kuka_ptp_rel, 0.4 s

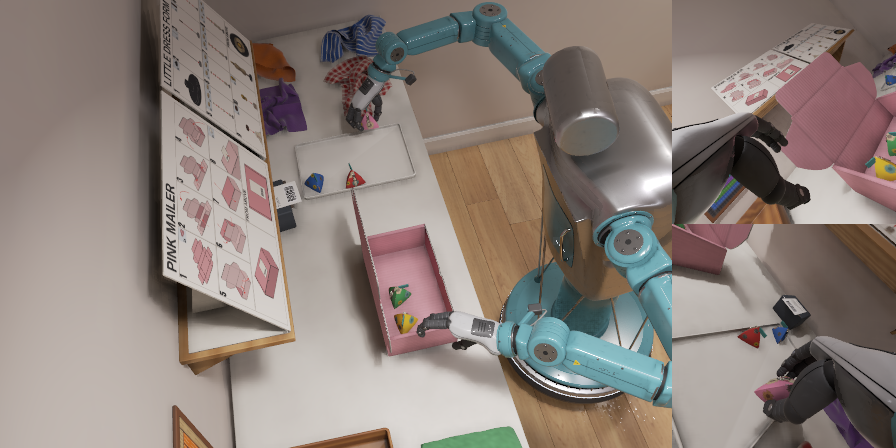R joints 88 83 -68 99 94 -58 -9, 549 -434 875, 0 0 -100, 92 39 1, 38, tips 15 20 124, 21 72 125, 4 73 125. L joints 78 97 -55 131 72 -23 26, 527 309 992, 52 -24 -82, -74 35 -57, 66, tips 15 -7 125, 21 -87 126, 4 -87 125. Torso joints 159. Base. Camera 681 882 2213, 1 -59 -80, -98 15 -12

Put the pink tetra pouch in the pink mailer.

R: PTP_REL {A1 5.82, A2 -7.67, A3 -3.82, A4 2.30, A5 -3.25, A6 -2.02, A7 5.13}
R: GRIP(21.7)
R: SET_thumb({thumb_x 0.3, thumb_y 1.0, thumb_z 0.0})
R: SET_index({index_x 0.2, index_y -1.5, index_z 0.4})
R: SET_middle({middle_x -0.2, middle_y -1.5, middle_z 0.6})
L: PTP_REL {A1 0.09, A2 0.06, A3 0.12, A4 0.07, A5 0.14, A6 -0.10, A7 -0.03}
L: GRIP(66.2)
